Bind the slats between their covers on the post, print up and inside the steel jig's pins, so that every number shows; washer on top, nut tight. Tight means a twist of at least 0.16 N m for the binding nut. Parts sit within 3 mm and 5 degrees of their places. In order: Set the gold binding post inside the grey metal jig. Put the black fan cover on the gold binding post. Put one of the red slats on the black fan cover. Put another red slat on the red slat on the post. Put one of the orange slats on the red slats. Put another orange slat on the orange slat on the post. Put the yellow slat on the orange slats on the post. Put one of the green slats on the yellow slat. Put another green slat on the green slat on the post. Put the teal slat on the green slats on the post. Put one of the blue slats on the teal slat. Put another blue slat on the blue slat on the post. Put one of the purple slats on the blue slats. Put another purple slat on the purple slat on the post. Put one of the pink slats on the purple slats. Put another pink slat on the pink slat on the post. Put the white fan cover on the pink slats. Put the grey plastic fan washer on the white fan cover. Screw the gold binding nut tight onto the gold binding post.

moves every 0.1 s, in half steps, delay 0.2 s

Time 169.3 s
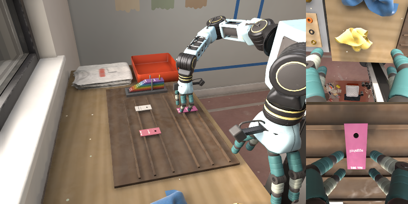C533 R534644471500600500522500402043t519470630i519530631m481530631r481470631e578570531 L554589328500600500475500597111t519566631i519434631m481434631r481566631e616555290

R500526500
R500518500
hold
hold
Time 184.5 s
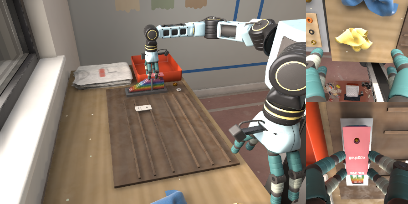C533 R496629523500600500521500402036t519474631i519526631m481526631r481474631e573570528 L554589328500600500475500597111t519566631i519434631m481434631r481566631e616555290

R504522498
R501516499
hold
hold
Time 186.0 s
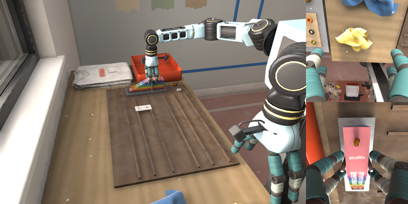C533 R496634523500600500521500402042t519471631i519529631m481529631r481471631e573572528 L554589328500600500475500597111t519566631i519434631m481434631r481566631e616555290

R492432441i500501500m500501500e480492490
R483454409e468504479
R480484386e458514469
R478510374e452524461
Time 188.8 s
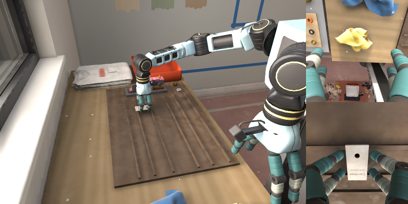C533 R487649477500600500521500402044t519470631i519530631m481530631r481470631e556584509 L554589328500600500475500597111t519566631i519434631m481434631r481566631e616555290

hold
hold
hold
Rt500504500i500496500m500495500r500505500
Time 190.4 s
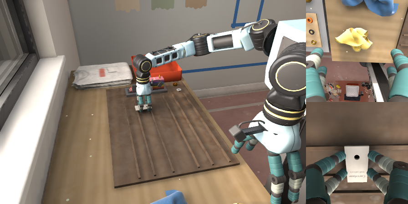C533 R487648477500600500521500402035t518474630i519526631m481526631r481474631e556584509 L554589328500600500475500597111t519566631i519434631m481434631r481566631e616555289

R526388567t500506499i500490498m500489497r500511497
R535410598t500507499i500489498m500488497r500512497
R543440618t500508498i500488497m500487496r500513496
R550464632
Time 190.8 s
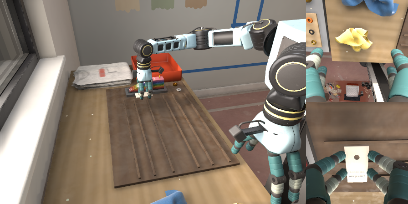C533 R488633480500600500521500402036t518474631i519526631m481526631r481474631e559578515 L554589328500600500475500597111t519566631i519434631m481434631r481566631e616555290

R551482639
R551494639t500506499i500490498m500489498r500510498
R550502638t500504499i500492498m500491498r500508498
R543512618
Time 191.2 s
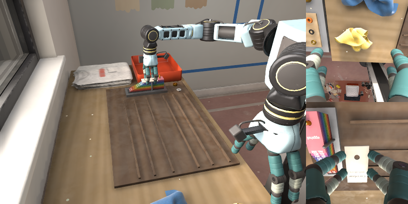C533 R496623502500600500521500402035t518474631i519526631m481526631r481475631e569572526 L554589328500600500475500597111t519566631i519434631m481434631r481566631e616555290

R534522588
R521526551
R510518525
hold
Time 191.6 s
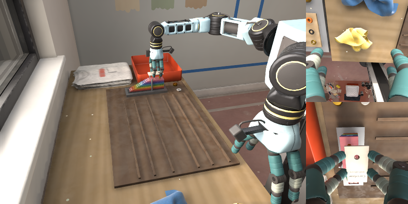C533 R503625522500600500521500402036t518474631i519526631m481526631r481474631e579566532 L554589328500600500475500597111t519566631i519434631m481434631r481566631e616555290

hold
hold
hold
hold
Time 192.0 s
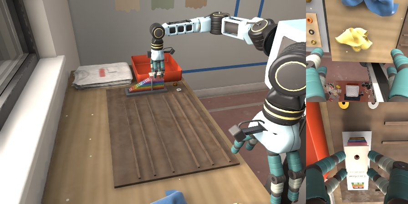C533 R504627525500600500521500402036t518474631i519526631m481526631r481474631e580566532 L554589328500600500475500597111t519566631i519434631m481434631r481566631e616555290

R503498497
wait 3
R500498497
hold
R497500497
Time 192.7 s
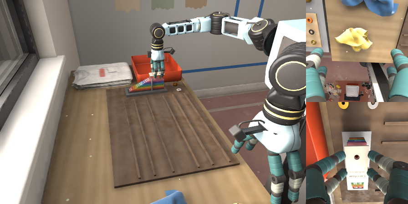C533 R504627525500600500521500402036t518474631i519526631m481526631r481474631e580566532 L554589328500600500475500597111t519566631i519434631m481434631r481566631e616555290

R499504499
R501514499
R503524500
R503530500
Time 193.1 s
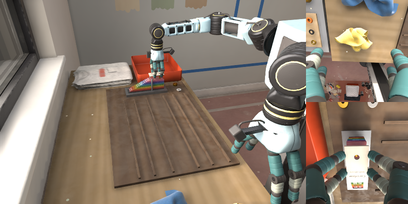C533 R503627525500600500521500402036t518474631i519526631m481526631r481474631e579566532 L554589328500600500475500597111t519566631i519434631m481434631r481566631e616555290

R503530500
hold
R501510499
hold
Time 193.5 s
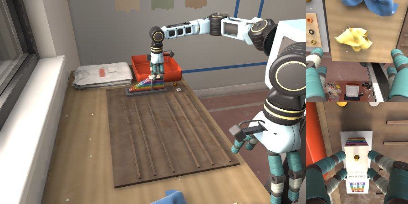C533 R503632525500600500521500402036t518474631i519526631m481526631r481474631e579567532 L554589328500600500475500597111t519566631i519434631m481434631r481566631e616555290

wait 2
Rt500502499i500496499m500496499r500504499
Rt500501500i500501500m500501500r500501500
Rt500498500i500502500m500502500r500498500
Rt500497500i500503500m500503500r500497500
hold
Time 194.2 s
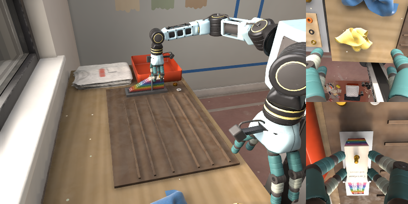C533 R503633525500600500521500402038t518473631i519527631m481527631r481473631e579567532 L554589328500600500475500597111t519566631i519434631m481434631r481566631e616555290

hold
R504486498i500502500m500502500r500498500
R504464498
R521448495
R552444491
R587466485t500499500
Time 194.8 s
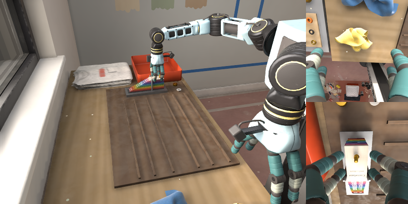C533 R503632525500600500521500402043t518470630i519530631m481530631r481470631e579567532 L554589328500600500475500597111t519566631i519434631m481434631r481566631e616555290

R611502480e583434525
R615542478e577442516
R602576480e558464510
R579588485e531480504
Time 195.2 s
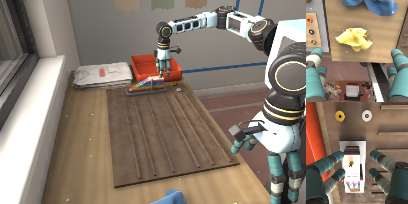C533 R512625523499600501521501402044t518470630i519530631m481530631r481470631e589558535 L554589328500600500475500597111t519566631i519434631m481434631r481566631e616555290

R549582491
R527558495
R511532497
hold
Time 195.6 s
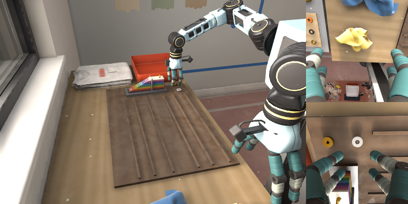C533 R528638520500600501521501402044t518470630i519530631m481530631r481470631e596553537 L554589328500600500475500597111t519566631i519434631m481434631r481566631e616555290

hold
hold
hold
Rt500511500i500489500m500489500r500512500
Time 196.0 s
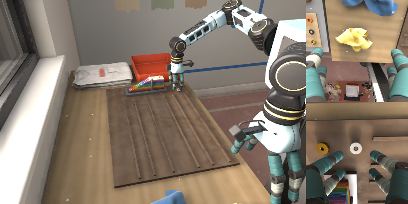C533 R529643520500600500521500402044t518470630i519530631m481530631r481470631e596554537 L554589328500600500475500597111t519566631i519434631m481434631r481566631e616555290

Rm500488500
Rt500508500i500492500m500492500r500508500
Ri500494499m500494499r500505499
Rt500503500i500497500m500497500r500503500
Rt500502500i500497499m500496499r500504499
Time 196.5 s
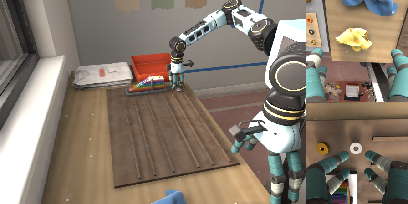C533 R529643520500600500521500402027t518479630i519522631m481522631r481479631e596554537 L554589328500600500475500597111t519566631i519434631m481434631r481566631e616555290

Rt500502501i500499501m500499501r500501501
Rt500502500i500496499m500496499r500504499
Rt500499500i500501500m500501500r500499500
Rt501500500i500501500m500501500r500499500
R504506501m500502501
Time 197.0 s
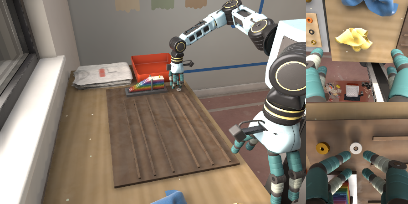C533 R529643520500600500521500402018t518482631i519517630m481516630r481483630e596554537 L554589328500600500475500597111t519566631i519434631m481434631r481566631e616555290

R506516503500498500500
R506524503
R504526501t499500500
R504520501
R503512500
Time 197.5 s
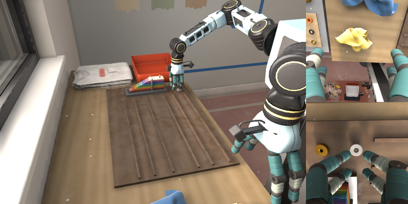C533 R529645520500600500521500402020t519482631i519518631m481518631r481482631e595554537 L554589328500600500475500597111t519566631i519434631m481434631r481566631e616555290

hold
hold
hold
Rt500505500i500496501m500495500r500504501
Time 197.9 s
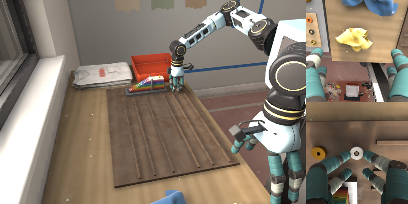C533 R529647520500600500521500402020t518482631i519518631m481518631r481482631e594555536 L554589328500600500475500597111t519566631i519434631m481434631r481566631e616555290

hold
Rt500505500i500496500m500495500r500504500
Rt500505500i500494500m500495500r500506500
Rt500505500m500495500r500506500
Rt500505500i500494500m500495500
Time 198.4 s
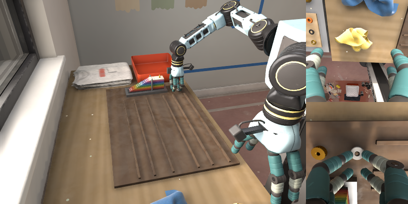C533 R529647520500600500521500402013t518486631i519515631m481514631r481485631e594555536 L554589328500600500475500597111t519566631i519434631m481434631r481566631e616555290

Rt501500500i500499500m500495500r500506500
Rm500495500r500506500
Rt500505498i500494497m500497498r500503498
Rt500508497i500489496m500493496r500507496
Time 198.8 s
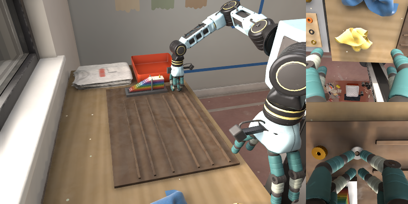C533 R529647520500600500521500402008t518489632i519513632m481509631r481491631e594555536 L554589328500600500475500597111t519566631i519434631m481434631r481566631e616555290

R503498500
R503482500
R501458499499498501500
R499426499499486501500
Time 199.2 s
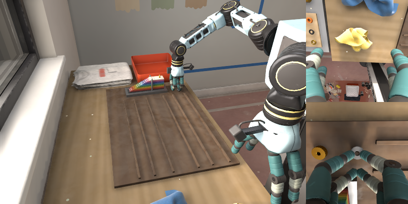C533 R529647520500600500521500402008t519489632i519513632m481506630r481494630e594555536 L554589328500600500475500597111t519566631i519434631m481434631r481566631e616555290

R494402500500474500500
R483390501500464500500
R465392503500460500500
R437412507500458500500
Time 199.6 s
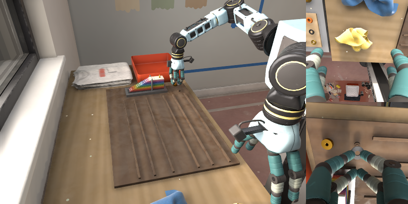C533 R529635520500600500530500404008t519489631i519513632m481506630r481494630e597552537 L554589328500600500475500597111t519566631i519434631m481434631r481566631e616555290

R411438508500456500500
R396470510500458500500
R394494509500462500500
R415516506500474500500
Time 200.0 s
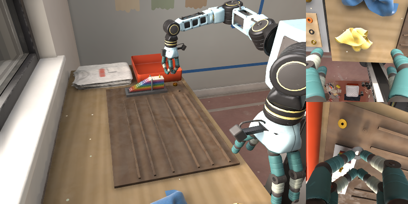C533 R518622522500600500551500414008t519489631i519513632m481506630r481494630e594554536 L554589328500600500475500597111t519566631i519434631m481434631r481566631e616555290

R445526504
R473522500
R492514500
hold
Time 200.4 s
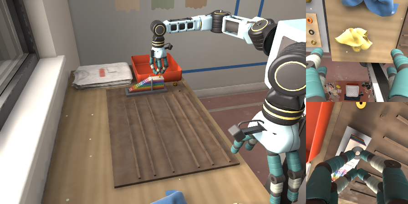C533 R505624523501600499563499422008t519489631i519513632m481506630r481494630e581564533 L553589328500600500475500597111t519566631i519434631m481434631r481566631e616555290

hold
R501500499501500501500
hold
hold
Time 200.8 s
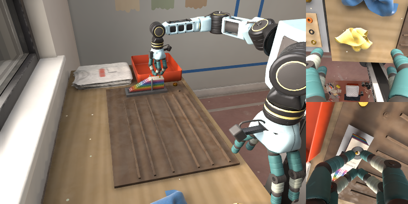C533 R504625523500600500563499422008t519489631i519513632m481506630r481494630e580565532 L554589328500600500475500597111t519566631i519434631m481434631r481566631e616555290

R500498500
R499498501
R497500500
R499502501
R500510500
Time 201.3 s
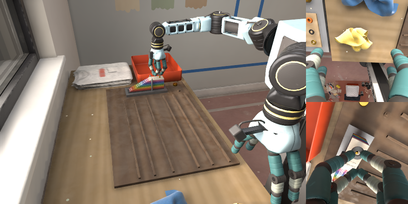C533 R504625523500600500563500422008t519489631i519513632m481506630r481494630e580565532 L554589328500600500475500597111t519566631i519434631m481434631r481566631e616555290

R503516500
R503520500
R503520500
R503514500
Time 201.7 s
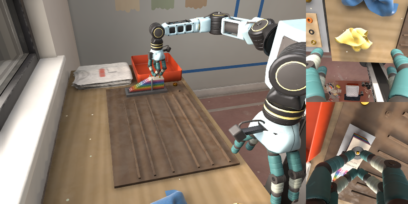C533 R503627523500600500563500422008t519489631i519513632m481506630r481494630e579566532 L554589328500600500475500597111t519566631i519434631m481434631r481566631e616555290

hold
hold
hold
R501498499499500499500r500505497
